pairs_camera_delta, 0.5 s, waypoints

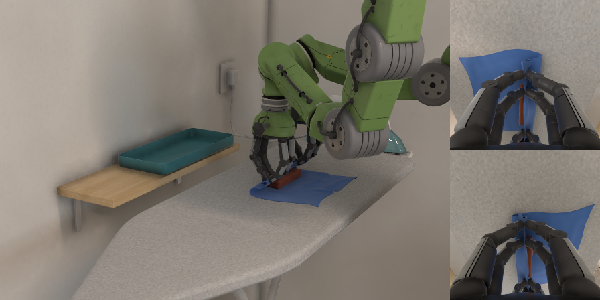R 184 18 1824, -2 96 28, 86 16 -49, 0, tips 18 -7 148, 18 7 147, -18 6 148, -18 -8 148. L 106 55 1690, -2 96 27, -86 -15 48, 0, tips 19 7 147, 18 -7 146, -18 -6 148, -18 9 148. Base. Camera 510, 1 -96 -27

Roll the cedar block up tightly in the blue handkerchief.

R: position x=+0 y=+1 z=+0 rotation rx=-0.1 ry=+0.1 rz=-0.2 thumb thumb_x=+0 thumb_y=+31 thumb_z=-20 index index_x=+0 index_y=-40 index_z=-30 middle middle_x=+0 middle_y=-41 middle_z=-31 ring ring_x=+0 ring_y=+41 ring_z=-30 | L: position x=+0 y=+2 z=+0 rotation rx=-0.1 ry=+0.0 rz=-0.2 thumb thumb_x=+0 thumb_y=-28 thumb_z=-18 index index_x=+0 index_y=+38 index_z=-27 middle middle_x=+0 middle_y=+42 middle_z=-30 ring ring_x=+0 ring_y=-41 ring_z=-30 | base forward=+0 left=+0 turn_left=+0.0
